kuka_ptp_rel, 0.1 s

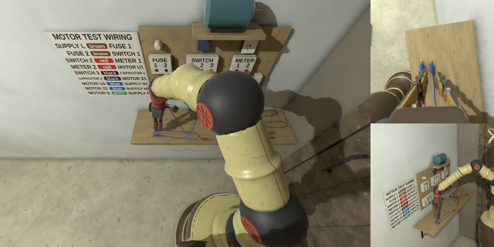R joints -29 11 29 88 9 48 -58, 537 318 62, 2 14 -99, 99 -14 0, 25. Torso joints 120. Base. Camera 51 192 742, 59 -3 -81, -4 -100 0

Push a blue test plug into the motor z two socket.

; hold
